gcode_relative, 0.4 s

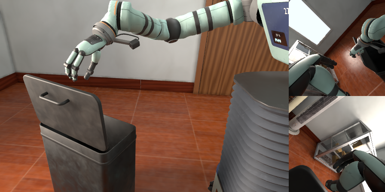R 705 73 693, 33 9 -94, 42 88 23, 30, tips 13 18 104, 18 61 105, 3 61 105. L 526 161 905, 0 0 -100, -100 0 0, 81, tips 13 10 103, 18 -89 104, 3 -90 105. Camera 501 551 859, 7 -91 -41, -100 -9 3

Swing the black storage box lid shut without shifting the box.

T1 G91 G1 X-3.6 Y-2.6 Z-39.0 A-0.1 B0.0 C0.5 S30.1
